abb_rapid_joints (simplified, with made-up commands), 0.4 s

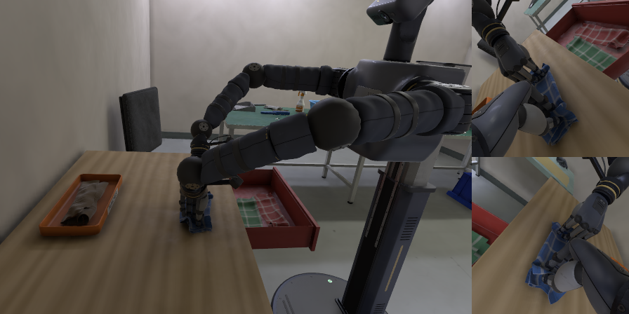R joints 91 19 -130 68 -23 33 102, 582 -48 818, 0 2 -100, 10 99 2, 1, tips 14 33 125, 21 48 125, 4 50 125, -13 47 122, -27 49 109. L joints 87 18 -126 56 -23 50 88, 597 82 818, 0 -2 -100, 11 99 -2, 1, tips 15 -33 125, 21 -49 125, 3 -49 126, -13 -48 122, -27 -49 109. Torso joints 697. Base. Camera 650 769 1279, -19 -91 -36, -98 17 9
T_ROB_R: MoveAbsJ [91.0,18.6,-130.5,68.2,-23.5,32.7,102.3], v10, fine, tool0;
T_ROB_R: g_MoveTo 1.1;
T_ROB_R: Set_thumb [14.2,32.9,124.9];
T_ROB_R: Set_index [21.3,48.3,125.0];
T_ROB_R: Set_middle [3.5,49.8,125.3];
T_ROB_R: Set_ring [-12.9,47.1,122.1];
T_ROB_R: Set_little [-27.3,49.2,109.2];
T_ROB_L: MoveAbsJ [87.0,18.4,-126.3,55.6,-23.0,49.7,87.8], v10, fine, tool0;
T_ROB_L: g_MoveTo 1.3;
T_ROB_L: Set_thumb [14.9,-32.6,125.0];
T_ROB_L: Set_index [21.0,-49.0,125.2];
T_ROB_L: Set_middle [3.1,-48.8,125.7];
T_ROB_L: Set_ring [-12.6,-48.0,122.3];
T_ROB_L: Set_little [-27.4,-48.9,109.0];
Set_torso [696.6];
Set_base [0.0,0.0,0.0];

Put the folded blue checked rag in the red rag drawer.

T_ROB_R: MoveAbsJ [91.6,19.0,-130.6,68.9,-23.4,32.7,102.5], v10, fine, tool0;
T_ROB_R: g_MoveTo 0.0;
T_ROB_R: Set_thumb [17.2,53.9,117.9];
T_ROB_R: Set_index [19.5,38.8,120.8];
T_ROB_R: Set_middle [4.4,44.7,123.2];
T_ROB_R: Set_ring [-12.8,46.6,122.0];
T_ROB_R: Set_little [-27.2,49.7,109.2];
T_ROB_L: MoveAbsJ [87.6,18.7,-126.3,56.4,-23.1,49.6,88.2], v10, fine, tool0;
T_ROB_L: g_MoveTo 0.0;
T_ROB_L: Set_thumb [16.7,-54.2,117.5];
T_ROB_L: Set_index [19.9,-39.1,121.3];
T_ROB_L: Set_middle [4.1,-42.9,122.4];
T_ROB_L: Set_ring [-12.4,-47.1,121.9];
T_ROB_L: Set_little [-27.7,-48.7,109.6];
Set_base [0.1,0.0,0.0];
